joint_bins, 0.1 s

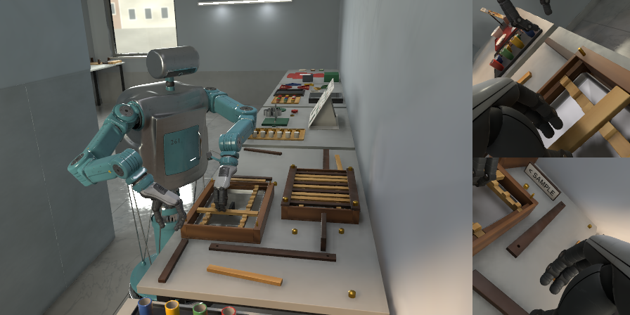R joints 58 57 -25 78 79 -76 -28, 584 -432 112, 0 0 -100, 85 52 0, 30, tips 15 24 124, 24 70 125, 6 70 125. L joints 93 -10 -91 56 77 -50 8, 558 -177 70, 2 2 -100, -49 87 1, 26, tips 15 -26 125, 24 -67 125, 7 -67 126. Torso joints 231. Base. Camera 1465 -1082 686, -64 69 -33, 74 67 -4

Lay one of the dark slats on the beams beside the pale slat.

122 127 128 125 128 134 124 81 128 128 128 128 128 128 128 128 128 131 140 129 144 126 125 136 69 128 128 128 128 128 128 128 128 128 128 128 128 128
